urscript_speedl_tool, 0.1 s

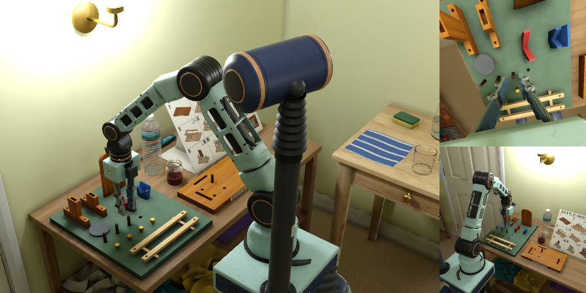R -290 1089 1381, 0 100 0, 62 0 78, 28. Base. Camera 1964, 0 53 85, 100 0 0

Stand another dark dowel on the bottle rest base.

speedl(in_tool([0.000, 0.001, 0.059, 0.00, 0.00, 0.00]), a=5)
rq_move(203)
set_base([0.000, 0.000, 0.00])
